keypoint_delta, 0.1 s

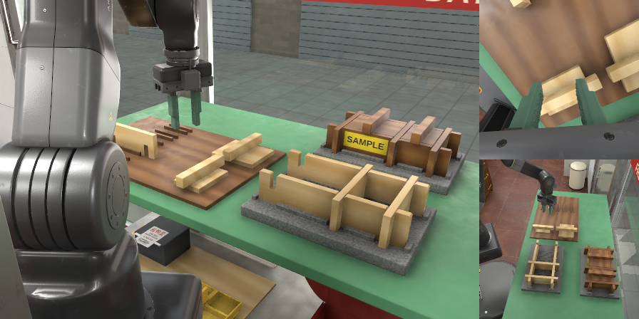R -111 308 853, 1 100 0, 85 -1 53, 36. Base. Camera 431, 0 42 91, 100 -1 0

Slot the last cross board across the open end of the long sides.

R462500527504499493494500506
